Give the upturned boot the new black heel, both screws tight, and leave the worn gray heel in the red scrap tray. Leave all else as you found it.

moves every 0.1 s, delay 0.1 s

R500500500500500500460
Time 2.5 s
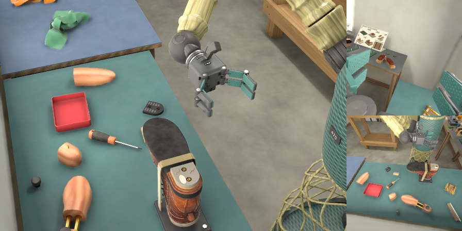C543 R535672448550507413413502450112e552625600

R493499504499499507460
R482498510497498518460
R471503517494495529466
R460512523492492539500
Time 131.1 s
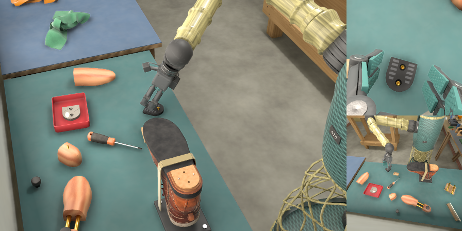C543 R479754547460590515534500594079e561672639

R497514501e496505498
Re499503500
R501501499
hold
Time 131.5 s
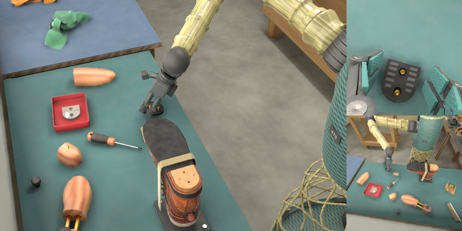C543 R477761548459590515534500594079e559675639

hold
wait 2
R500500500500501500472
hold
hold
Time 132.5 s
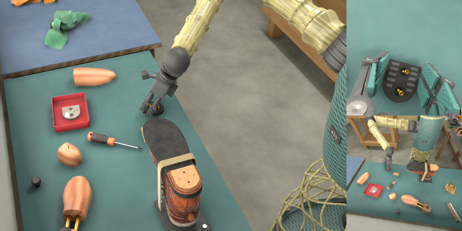C543 R477761548460590515535500594060e559675639

hold
R500498500
R500496499
R500494499
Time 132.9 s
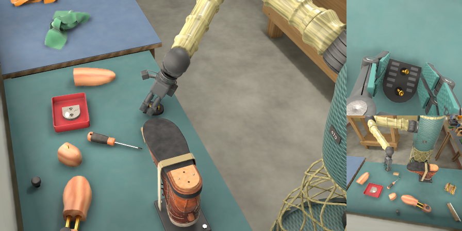C543 R477761548460590515535500594059e559675639

R501491499
R503481499
R505470497
R511459491501502500500e504489500
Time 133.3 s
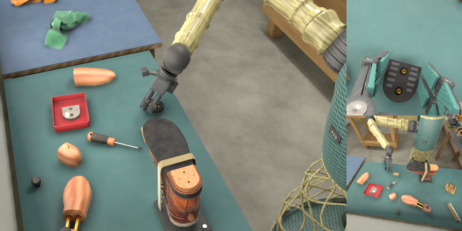C543 R478756548459590515535500594059e560673639

R517452485501503500500
R522451477500505500500
R526453470500506499500
R527457463501507499500e486467475
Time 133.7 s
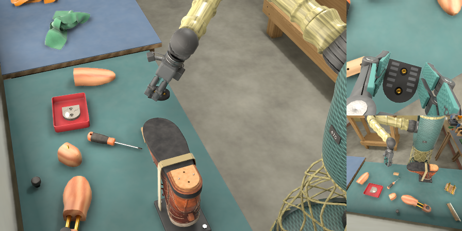C543 R485736541460590516539501592059e562666638

R526462459501508499500e482466468
R525466455500509500500e480464461
R525469452500510500500e480462457
R525472449500510499500e480461451
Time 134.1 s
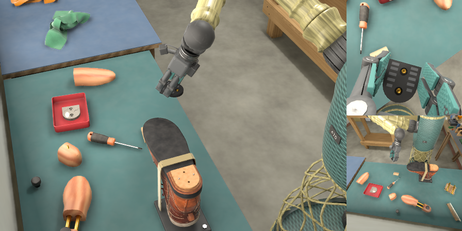C543 R496719524462590521549500587059e555651625

R523475447500510499500e480463447
R521477446500510499500e481466443
R519479444500510500500e484468440
R518482443500510500500e486472438
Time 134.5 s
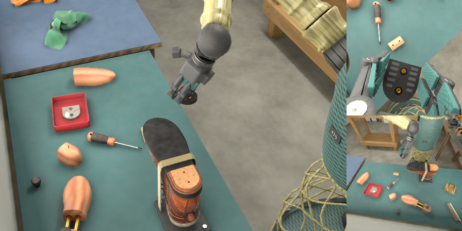C543 R506708501466590527562500579059e546634602

R517483442500510500500e488474437
R515485442500511500500e490478436
R513487441500511500500e492482436
R511489440499510500500e495485436
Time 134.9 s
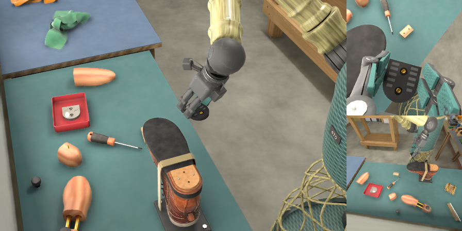C543 R513700476471590532574500567059e541622574

R509490440499510500500e497488436
R507492440500511500500e498493435
R504493439500511500500e499497435
R501495439499511500500e500501436
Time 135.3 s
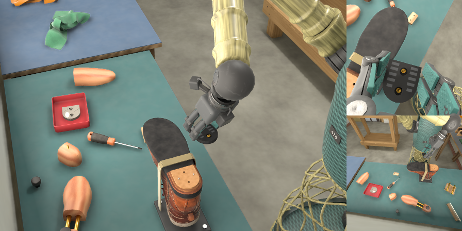C543 R517695450477590537584500554059e539617545

R498497441499510500500e502505439
R493500446500509501500e502509444
R488503454500508501500e501512452
R485506468499506501500e499512467
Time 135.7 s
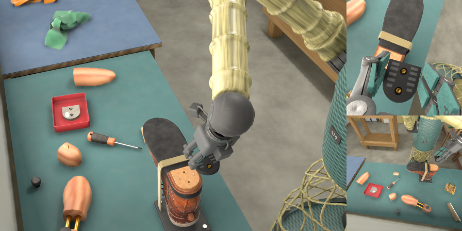C543 R517694426483590540591499542059e539619517

R485508482499504501500e497511481
R490505494
hold
R499499501
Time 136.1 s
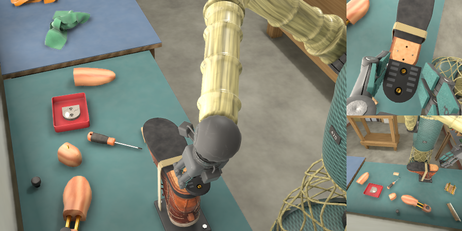C543 R511697414486590541594500534059e538624506

hold
hold
hold
hold
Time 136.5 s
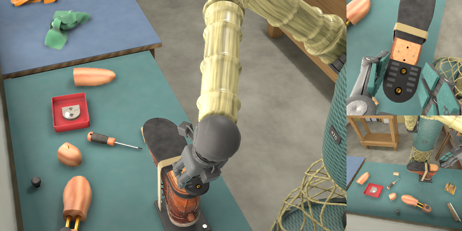C543 R510697414485590541594500534059e538624507

R499500500
R499500500
hold
hold
R496503512
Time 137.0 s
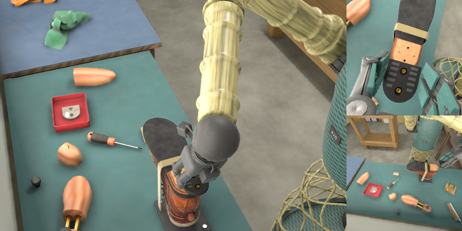C543 R510697414485590541594500534059e538624507

R492508524
R489510532e491501529
R489511531e490503528
R493512519
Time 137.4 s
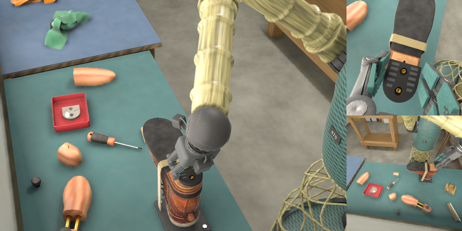C543 R507700423485590541594500534059e536623515

R498512507
R500508501
hold
hold
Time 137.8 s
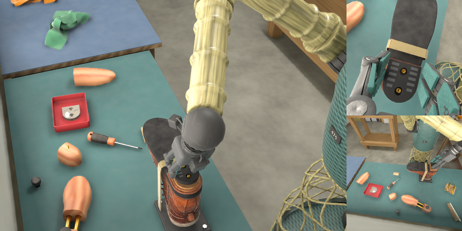C543 R505705428485590541594500534059e534625519

R501499500
hold
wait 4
R501502499
R501505500
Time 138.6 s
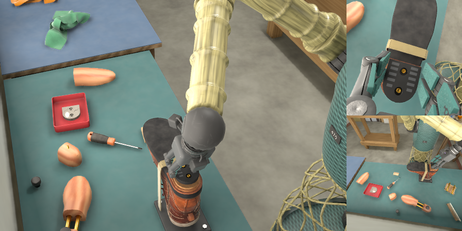C543 R505705428485590541594500534059e534625519

R500506500
R500504500
R500503500
R500502500
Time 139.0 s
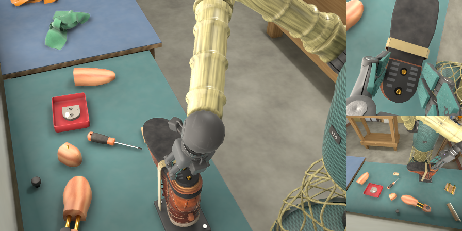C543 R505707428485590541594500534059e534625519

R500502500
hold
hold
R500500499
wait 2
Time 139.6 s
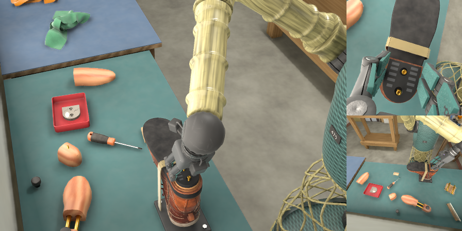C543 R505708428485590541594500534059e534626519

R500500500500500500519
hold
hold
hold
hold
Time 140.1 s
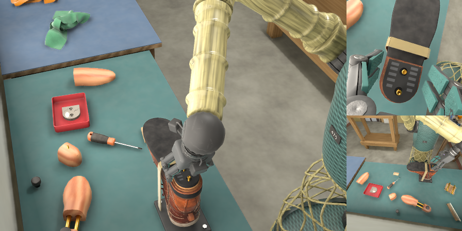C543 R505708428485590541594500534078e534625519

hold
R500491500e501499502
R499482501e502496505
R493480507499498498500
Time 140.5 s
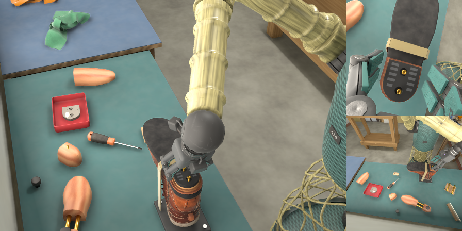C543 R505705428485590541594500534079e534625519

R484486515498496495500
R471494526497493493500
R463501535495490491500e485517542
R459505539494489490500e482523546
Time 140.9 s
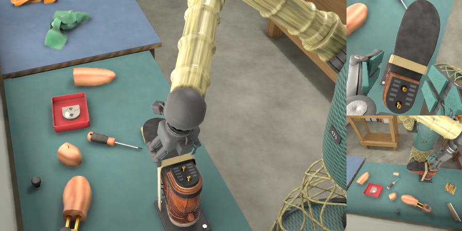C543 R496700437489593536591494542079e532626528

R457508540494488491500e484524544
R458510540494487491500e486525541
R458512540494487491500e488526539
R458513540494488492500e490526535
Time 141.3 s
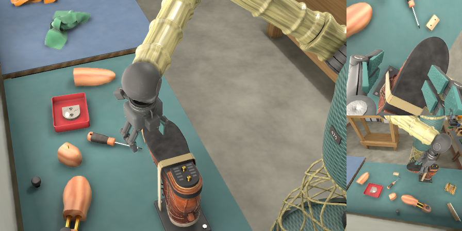C543 R477704455498597526579486559079e525636548

R459514539493488492500e491527532
R459515539493488492500e492528530
R459516539493487493500e493527526
R460519539492487493500e493527523
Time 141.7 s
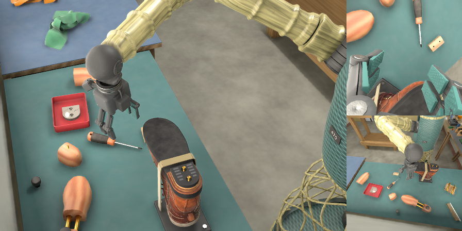C543 R459711473507598516565483574079e521649562

R461520539492488494500e493528520
R461521539492488494500e494529517
R462523539492487494500
R464527539491487495500
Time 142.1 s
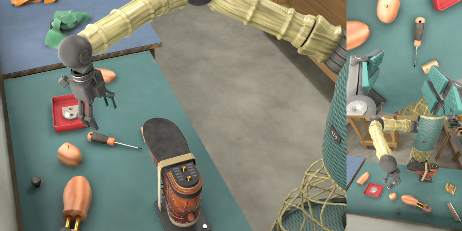C543 R442720491516599505547488587079e518661571

R467529536491488495500
R473531532492489496500e494529505
R482532525493491497500e495527506
R493529515496494498500e498520506
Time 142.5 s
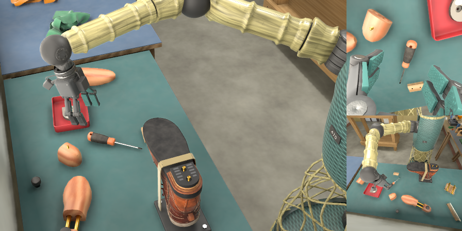C543 R428733506524597495530497595079e515674574

R502523506498497500500e500512508
R504512501e501505507
Re500502503
R501499499500500500500
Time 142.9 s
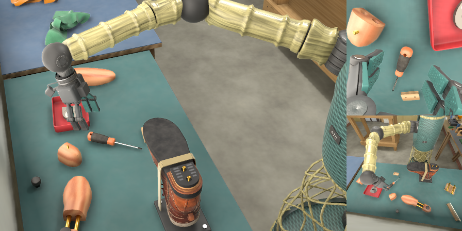C543 R428742509525597493526500597079e515680577

R500500499
R501501499500500500481
R508507498
R516515496
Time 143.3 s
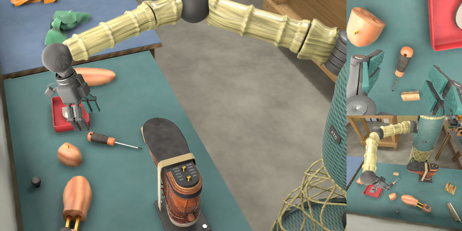C543 R429742509525597493526500597071e515680577

R522523495
R524527494
R518527496e502512512
R510524497
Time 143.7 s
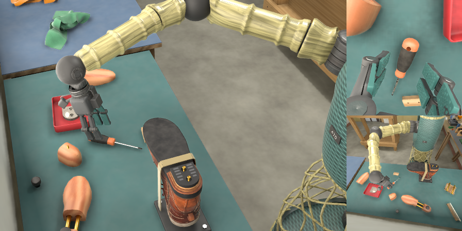C543 R437752507525597493526500597060e517682584

R505519498
R503512499
hold
R501500500
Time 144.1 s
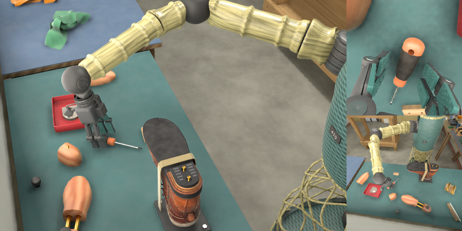C543 R440760506525597493526500597060e517686585

hold
R500500499
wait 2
R500499500500500500460
R500499500500500500460
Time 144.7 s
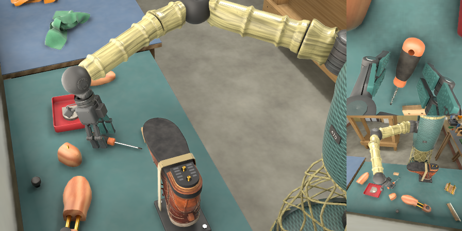C543 R440760506525597493526500597059e517686585

R501500500500500500460
R501500500500500500466
hold
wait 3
R496488497
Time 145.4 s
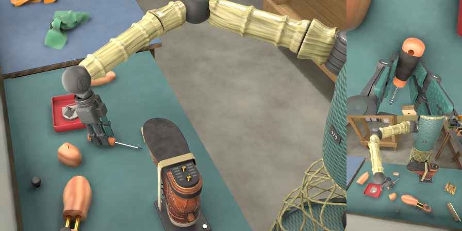C543 R440760506525597493526500597030e517686586

R492474493500499500500
R489462485500498502500e496487484
R487457476500497503500e495485477
R487456468499496504500e494481471
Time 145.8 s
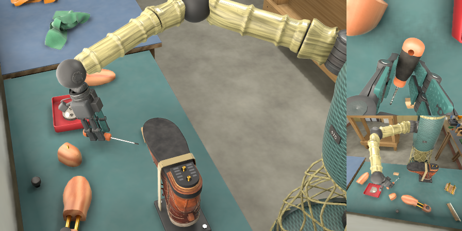C543 R437751503524597493525501597030e516682582

R488456462499495504500e494481466
R492459458499494505500e495483466
R495461456499494506500e496483467
R499464455499494506500
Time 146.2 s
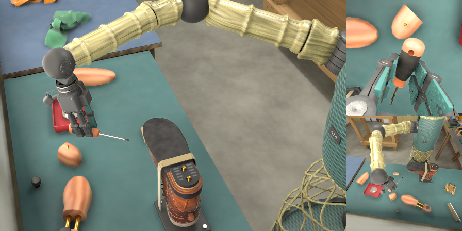C543 R431732487519598493517504598030e513675567

R502465453499493506500
R504465451499493506500
R507467451499493507500e501485469
R510469451499492507500
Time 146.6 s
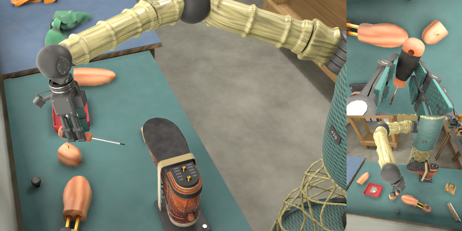C543 R431716467511599494507506600030e513666552

R512470451499492507500
R514470450499492507500e505483470
R518472451499492507500e505486472
R520474452499492507500e506484472
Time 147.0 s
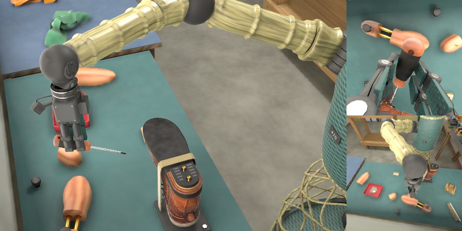C543 R436703445501600493494507600030e514659538

R523474453500492507500e508483473
R527474454500492507500e509482474
R530476455500492507500e510482476
R533479459500492507500e510483480
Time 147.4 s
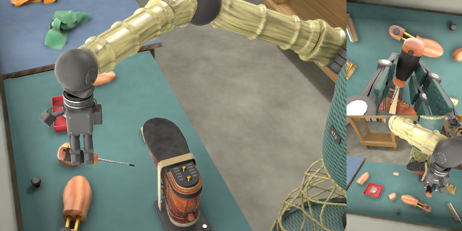C543 R446691424491599493481505598030e518651526

R537481462501492506500e512482484
R539484470501493505500e510483490
R538489479500494505500e507485498
R532496492500496503500e504490507
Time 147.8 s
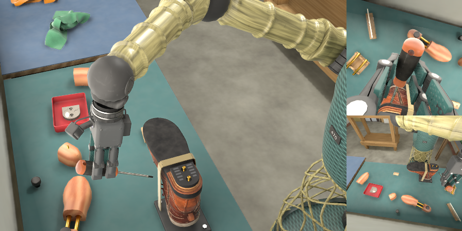C543 R459684408483598493470502595030e523643519

R524500501500498501500
R513501502500499500500
hold
hold
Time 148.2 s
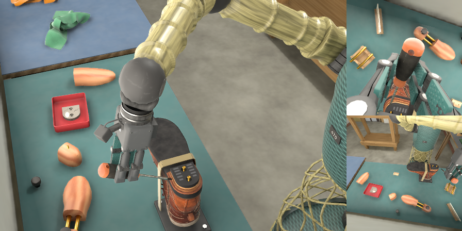C543 R472682405478597492465500594030e524640522

hold
R499505507
R498511513
R496515516
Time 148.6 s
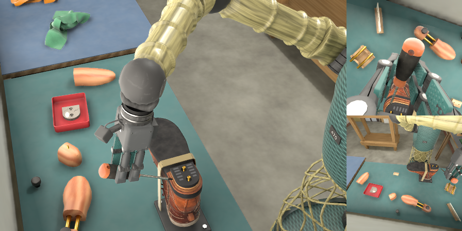C543 R472683406478597492465500594030e524640523

R496515516
R499515516e494508518
R501513515
R506507512
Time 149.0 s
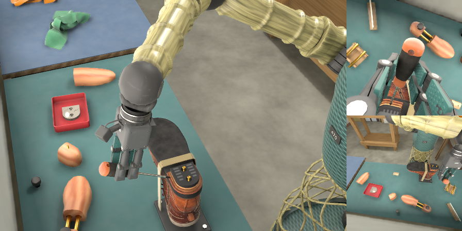C543 R471690413478597492465500594030e522643531

R512499508501500499500
R515489506501500497500
R517483506502500495500
R520481506503500493500e503495500
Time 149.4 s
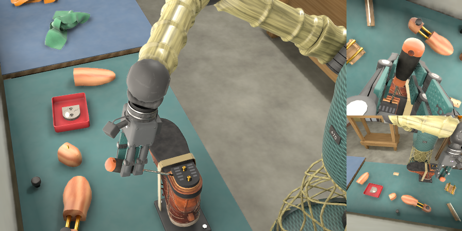C543 R473691417477597492465500594030e522641536

R520483505503500493500
R520486505502501493500
R521486506502501492500
R522487506501500492500
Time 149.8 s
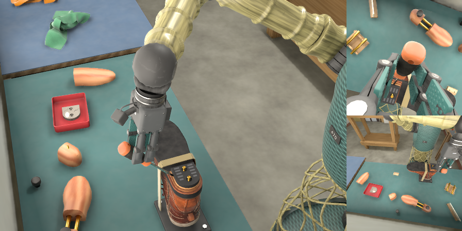C543 R481683420483598495465499594030e524637537

R521488507501500493500e501498505
R521490508503500494500e501498504
R521491507503500495500e502497503
R521493507503500495500
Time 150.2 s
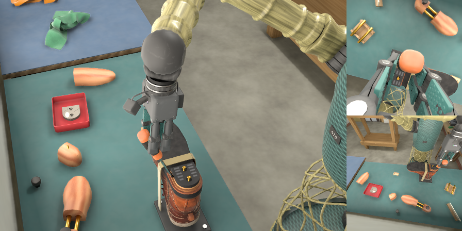C543 R490677423491600496465500594029e525636540

R520495508502500495500
R517497507502500495500
R516498506502500495500
R514499505502500496500
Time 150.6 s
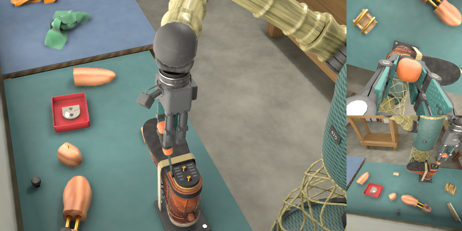C543 R498675426496600498465500594029e527633543

R512500504
R510500503501500497500
R506498502
R502488500e500500496
